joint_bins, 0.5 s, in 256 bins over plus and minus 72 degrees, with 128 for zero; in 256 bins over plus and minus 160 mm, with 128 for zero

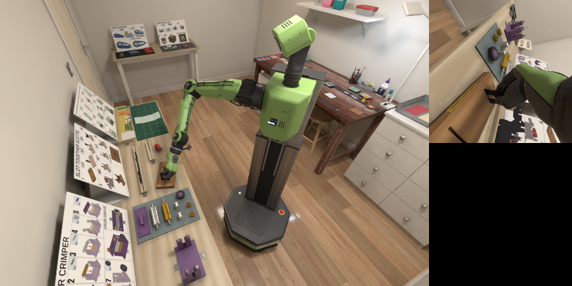R joints -40 76 107 -15 20, 415 -464 60, 41 -48 -77, 74 67 -3, 0, tips 14 39 124, 23 54 125, 6 51 125, -10 43 56. Torso joints 751. Base. Camera 867 105 940, -63 -36 -69, -49 87 0

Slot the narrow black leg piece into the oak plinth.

128 127 128 128 128 1 128 128 128 128 128 128 128 128 128 128 128 128 126 128 128 128
